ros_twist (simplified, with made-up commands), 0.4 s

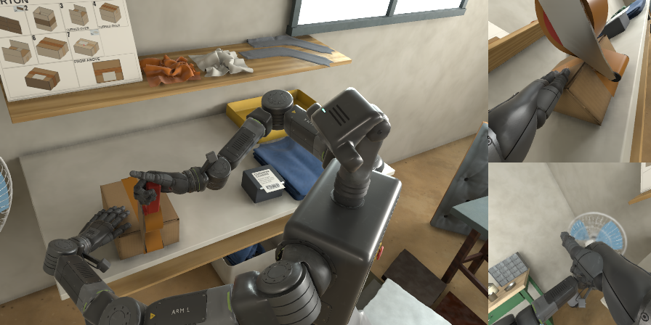R 429 150 1119, -6 96 -26, 95 14 28, 0, tips 68 93 80, 22 44 72, 5 40 70, -11 40 71, -28 47 81. L 588 108 848, 9 -43 -90, -18 88 -44, 30, tips 55 -104 74, 27 -144 96, 4 -153 102, -18 -145 97, -40 -123 85. Base. Camera -81 680 1805, 34 -72 -60, -86 -49 10

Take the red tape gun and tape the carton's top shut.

right_twist: {linear: {x: -0.043, y: 0.031, z: -0.018}, angular: {x: -0.12, y: -0.16, z: -0.01}}
right_gripper: {position: 0.000}
right_thumb: {thumb_x: 0.000, thumb_y: 0.000, thumb_z: 0.000}
right_index: {index_x: 0.000, index_y: 0.000, index_z: 0.000}
right_middle: {middle_x: 0.000, middle_y: 0.000, middle_z: 0.000}
right_ring: {ring_x: 0.000, ring_y: 0.000, ring_z: 0.000}
right_little: {little_x: 0.000, little_y: 0.000, little_z: 0.000}
left_twist: {linear: {x: 0.001, y: 0.000, z: -0.001}, angular: {x: 0.00, y: 0.00, z: 0.00}}
left_gripper: {position: 0.026}
left_thumb: {thumb_x: 0.000, thumb_y: 0.000, thumb_z: 0.000}
left_index: {index_x: 0.000, index_y: 0.002, index_z: 0.001}
left_middle: {middle_x: 0.001, middle_y: 0.005, middle_z: 0.003}
left_ring: {ring_x: 0.000, ring_y: 0.000, ring_z: 0.000}
left_little: {little_x: 0.000, little_y: 0.000, little_z: 0.000}
cmd_vel: {linear: {x: 0.000, y: 0.000}, angular: {z: 0.000}}
